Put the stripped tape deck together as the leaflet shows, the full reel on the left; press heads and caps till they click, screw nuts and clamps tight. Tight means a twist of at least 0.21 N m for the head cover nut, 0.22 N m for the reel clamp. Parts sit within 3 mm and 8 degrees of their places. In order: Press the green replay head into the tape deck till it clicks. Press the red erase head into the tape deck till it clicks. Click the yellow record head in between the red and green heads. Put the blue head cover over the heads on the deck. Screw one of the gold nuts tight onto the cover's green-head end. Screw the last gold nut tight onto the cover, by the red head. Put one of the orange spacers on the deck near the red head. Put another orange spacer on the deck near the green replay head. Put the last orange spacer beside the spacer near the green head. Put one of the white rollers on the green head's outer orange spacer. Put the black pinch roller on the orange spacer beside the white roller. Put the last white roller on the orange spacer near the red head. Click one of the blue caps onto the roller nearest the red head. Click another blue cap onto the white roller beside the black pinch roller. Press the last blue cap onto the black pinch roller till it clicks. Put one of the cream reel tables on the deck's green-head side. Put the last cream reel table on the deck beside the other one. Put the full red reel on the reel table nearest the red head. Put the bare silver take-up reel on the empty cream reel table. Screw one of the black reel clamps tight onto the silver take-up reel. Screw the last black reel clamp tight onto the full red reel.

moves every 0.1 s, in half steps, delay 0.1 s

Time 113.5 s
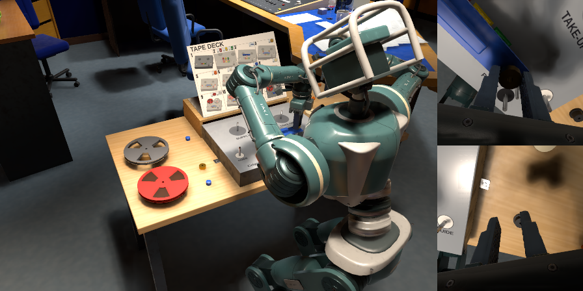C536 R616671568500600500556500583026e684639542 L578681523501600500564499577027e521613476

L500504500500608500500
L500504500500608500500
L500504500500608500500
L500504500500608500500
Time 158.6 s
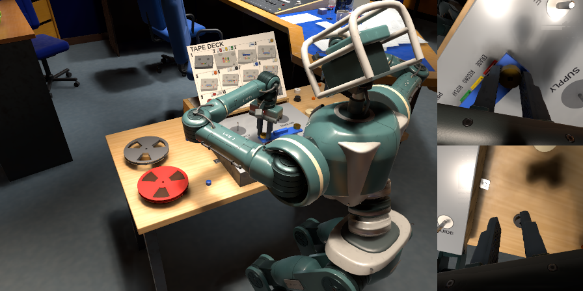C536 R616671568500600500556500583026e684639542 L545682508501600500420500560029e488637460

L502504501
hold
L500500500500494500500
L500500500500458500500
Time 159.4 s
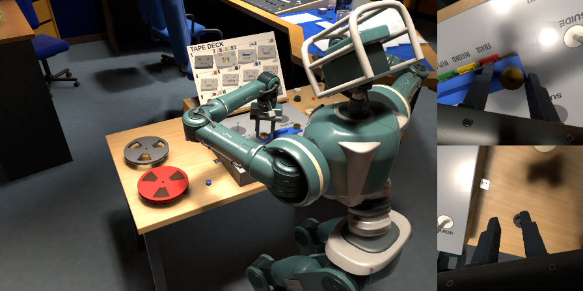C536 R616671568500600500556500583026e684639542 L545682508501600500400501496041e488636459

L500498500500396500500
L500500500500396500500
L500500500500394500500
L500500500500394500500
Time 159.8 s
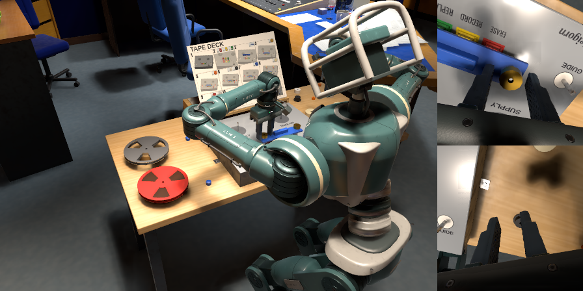C536 R616671568500600500556500583026e684639542 L545682508501600500431501428041e488634459

L500500500500394500500
L500500500500396500500
L500500500500396500500
L500500500500394500500
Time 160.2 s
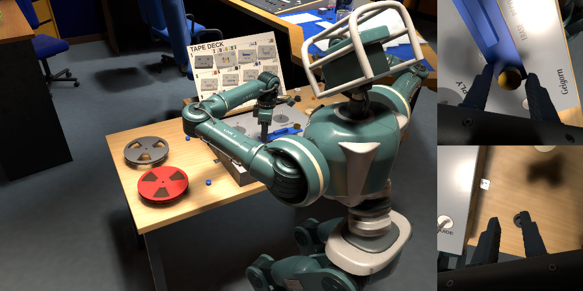C536 R616671568500600500556500583026e684639542 L545682508501600500500500400041e488632459

L499500502500394500500
L500500500500394500500
L500500500500396500500e500482496
L500498500500396500500
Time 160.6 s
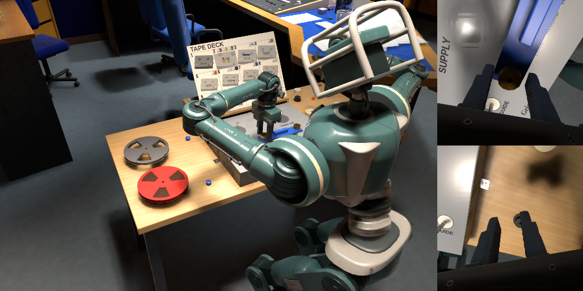C536 R616671568500600500556500583026e684639542 L545682508501600500569500428041e488629458

L500498500500394500500
L500500500500394500500
L500500500500396500500
L500500500500396500500
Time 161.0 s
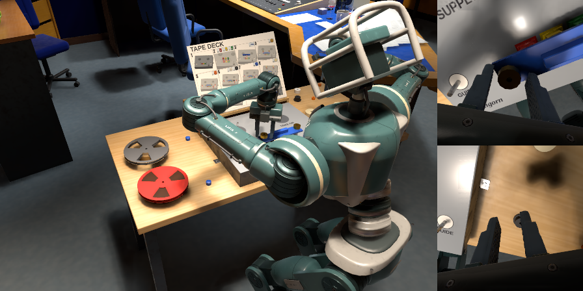C536 R616671568500600500556500583026e684639542 L545682508501600500600499497041e488626458

L500500500500396500500
L500500500500394500500
L500500500500394500500
L500500500500396500500e502478495
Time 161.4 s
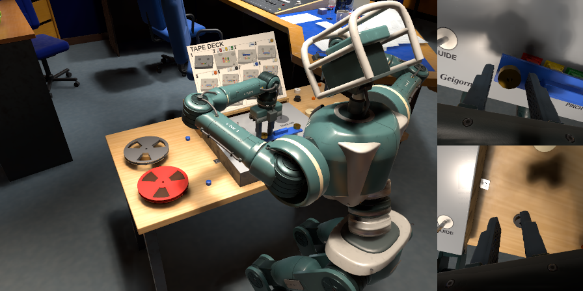C536 R616671568500600500556500583026e684639542 L545682508501600501574499567041e489623457

L500500500500396500500
L500500500500394500500
L500498500500394500500
L500498500500396500500
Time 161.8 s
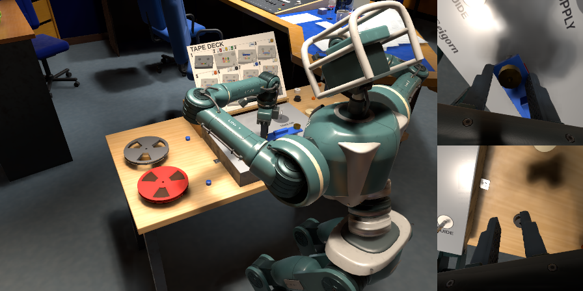C536 R616671568500600500556500583026e684639542 L545682508501600501506499600041e490619457

L500500500500402500500
L497500501500438500500
L500500500500476500500
L500500500
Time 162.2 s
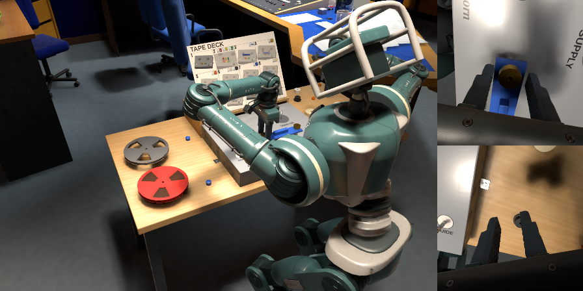C536 R616671568500600500556500583026e684639542 L545682508500600501461500592041e491616456

hold
L500500500498502499460
hold
hold
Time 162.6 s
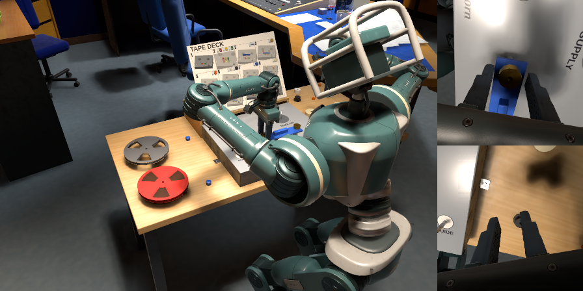C536 R616671568500600500556500583026e684639542 L545682508501600500461500592032e491616456

hold
hold
hold
L500500500502506501500
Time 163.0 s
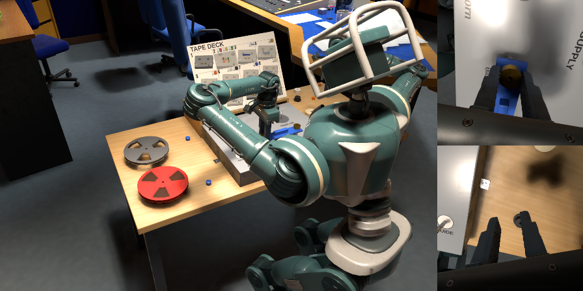C536 R616671568500600500556500583026e684639542 L545682508501600500461500592026e491616456

L500500500502542501500
L500500500500582500500
L500500500501602498500
L500500500501604498500
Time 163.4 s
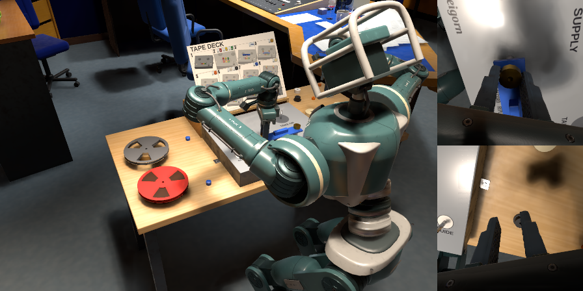C536 R616671568500600500556500583026e684639542 L545682508501600500509500600026e490619457

L500500500500604500500
L500500500500606500500
L499500502500606500500e496512500
L499500502500606500500
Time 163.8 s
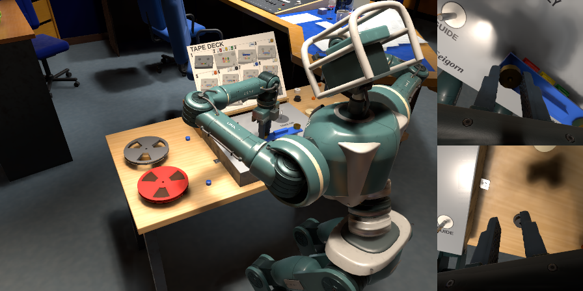C536 R616671568500600500556500583026e684639542 L545682507501600500576499565026e489623457

L499500502501604498500
L499500502501604498500
L501500503500606500500
L502500501501606498500
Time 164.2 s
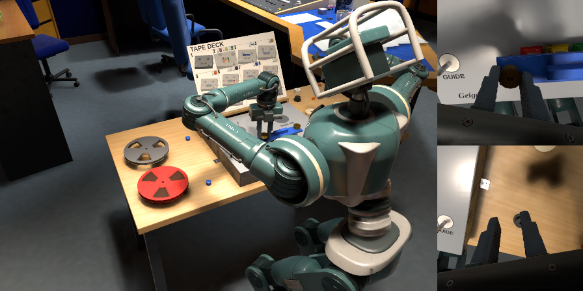C536 R616671568500600500556500583026e684639542 L544682507501600500600499495026e488626458

L502500501501606498500
L502500501501606498500
L502500501501604498500
L502500501501606498500
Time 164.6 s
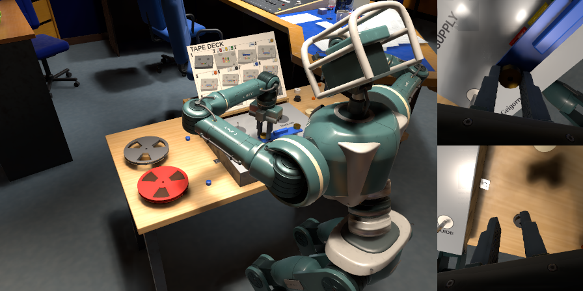C536 R616671568500600500556500583026e684639542 L544682507501600500568500427026e488630458

L502500501501606498500e501508503
L502500501501606498500
L502500501500606500500
L502500501500606500500
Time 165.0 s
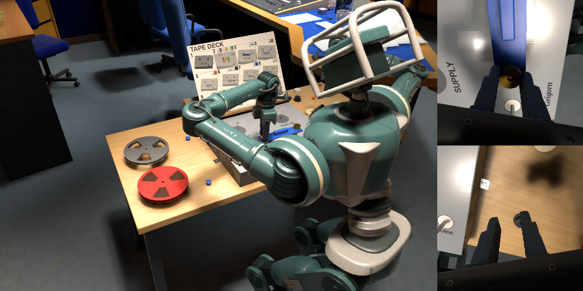C536 R616671568500600500556500583026e684639542 L544682508500600500497500400026e488632459

L502500501501604498500
L503500499501604498500
L503500499500606500500
L503500499500606500500
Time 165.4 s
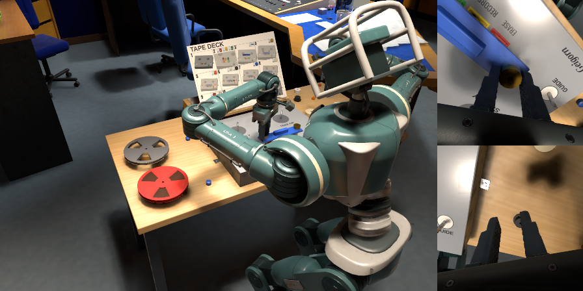C536 R616671568500600500556500583026e684639542 L544682508500600501422501437026e488634459

L503500499500606500500
L503500499500606500500
L503500499498606499500
L503500499498606499500
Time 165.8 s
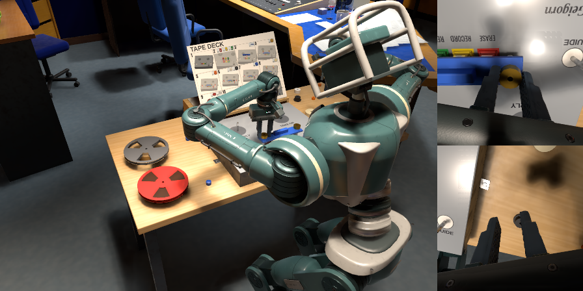C536 R616671568500600500556500583026e684639542 L544682508501600500400501499026e488637460

L501500498500604500500e500502500
L501500498500598500500
L501500498500564500500
hold
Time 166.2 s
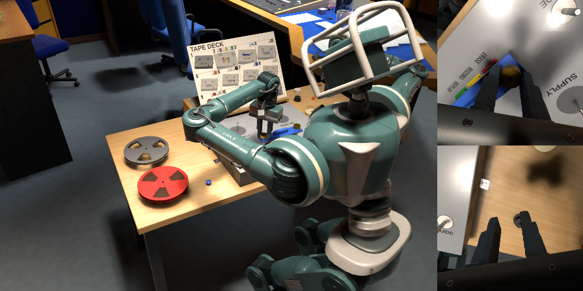C536 R616671568500600500556500583026e684639542 L544682508500600501420500560026e488637460

hold
hold
L500500500500500500515
hold
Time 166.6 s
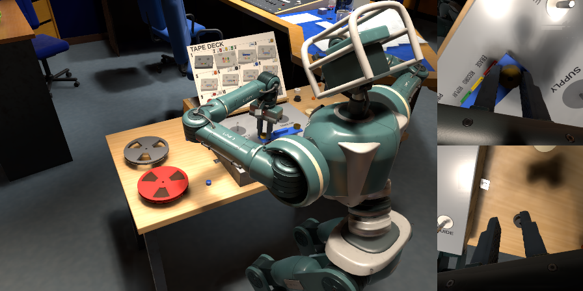C536 R616671568500600500556500583026e684639542 L545682508501600501421500561030e488637460

L500500500
hold
L500500500500476500500
L500500500500436500500
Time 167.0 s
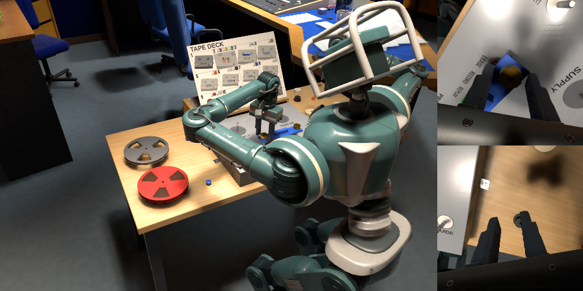C536 R616671568500600500556500583026e684639542 L545682508500600501417500556041e488637460

L500500500500406500500
L500500500500396500500
L500500500500394500500
L500500500500394500500
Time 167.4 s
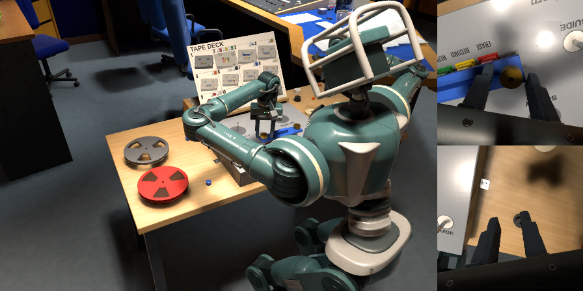C536 R616671568500600500556500583026e684639542 L545682508500600500401500488041e488636460

L498500499500396500500
L498500499500396500500
L500500500501396498500e501486498
L502500501501394498500
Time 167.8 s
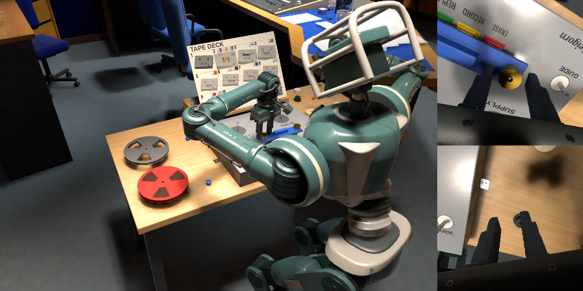C536 R616671568500600500556500583026e684639542 L545682508501600500437501422041e488634459

L500500500500394500500
L500500500500394500500
L500500500500396500500
L500500500500396500500
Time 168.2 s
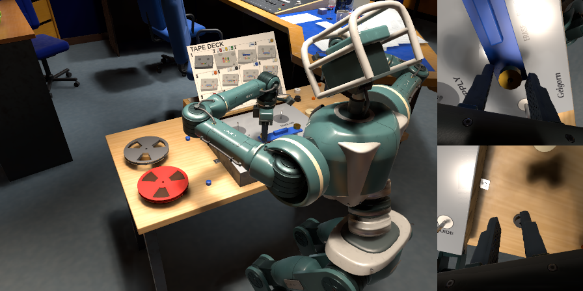C536 R616671568500600500556500583026e684639542 L545682508501600501509500400041e488632459

L500500500500394500500
L500500500500394500500
L500500500500394500500
L500500500500396500500e500482496
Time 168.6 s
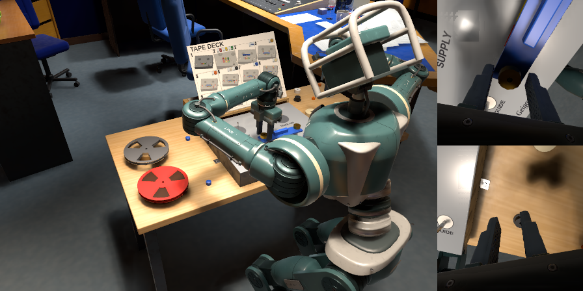C536 R616671568500600500556500583026e684639542 L545682508501600500576500435041e488630458

L500500500500396500500
L500500500500396500500
L500500500500394500500
L500500500500394500500
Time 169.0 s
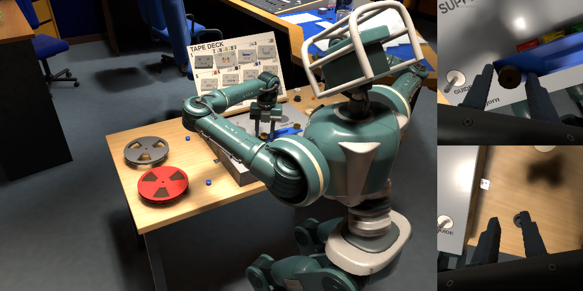C536 R616671568500600500556500583026e684639542 L545682508501600500600499505041e488626458

L500500500500396500500
L500498500500396500500
L500500500500394500500
L500500500500394500500
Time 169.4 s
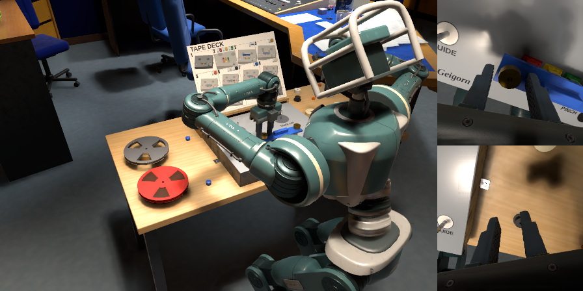C536 R616671568500600500556500583026e684639542 L545682508501600501568499573041e489623457

L500500500500396500500e506476496
L500500500500396500500
L500500500500394500500
L500500500500394500500
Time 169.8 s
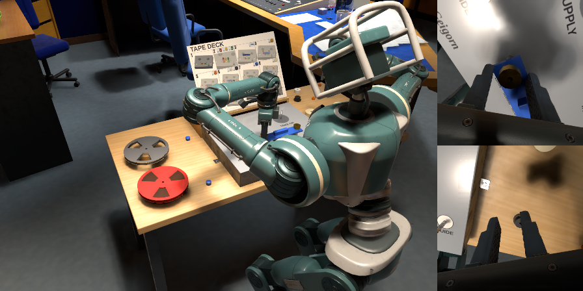C536 R616671568500600500556500583026e684639542 L545682508501600501498499600041e490619457

L500500500500418500500
L500500500500458500500
hold
hold
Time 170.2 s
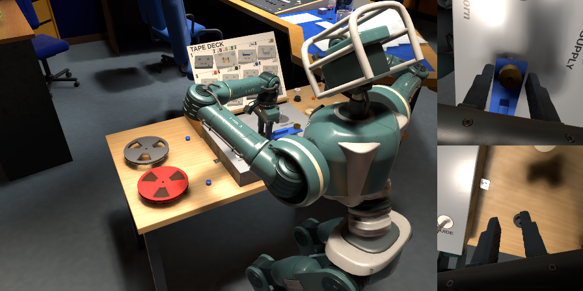C536 R616671568500600500556500583026e684639542 L545682508501600501461500592041e491617456

L500500500500502500460
hold
hold
hold
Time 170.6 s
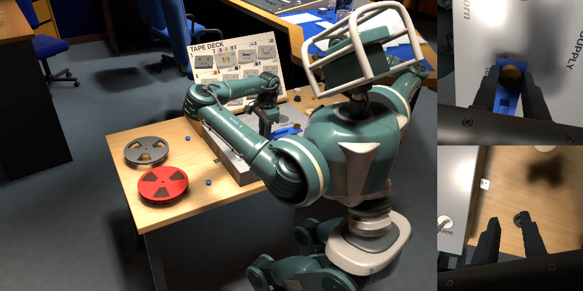C536 R616671568500600500556500583026e684639542 L545682508501600501462500592027e491617456

hold
hold
L500500500500506500500
L500500500500542500500
L500500500500582500500
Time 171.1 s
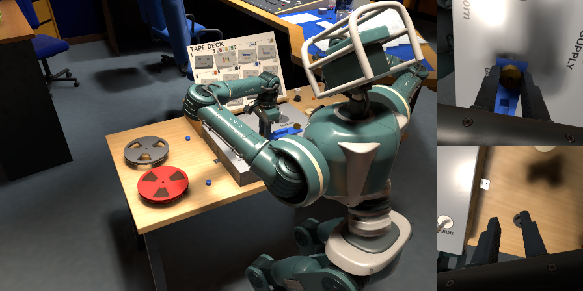C536 R616671568500600500556500583026e684639542 L545682508500600501466500594026e491617456

L500500500500602500500
L500500500500604500500
L500500500500604500500
L500500500500606500500
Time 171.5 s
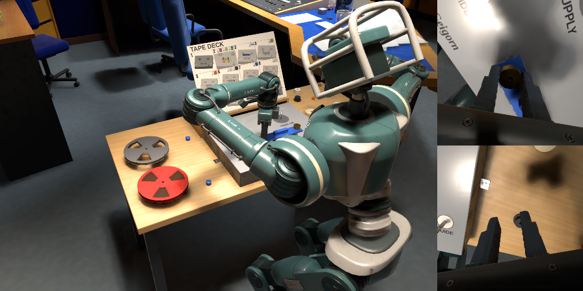C536 R616671568500600500556500583026e684639542 L545682508501600501537499593026e489622457

L500500500500606500500
L500500500500606500500
L499500502500604500500
L499500502500604500500
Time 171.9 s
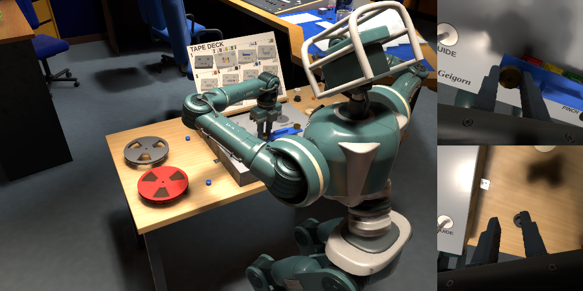C536 R616671568500600500556500583026e684639542 L544682507501600501591499541026e488626457

L502500501500606500500
L502500501500606500500e499508502
L502500501500606500500
L502500501500606500500
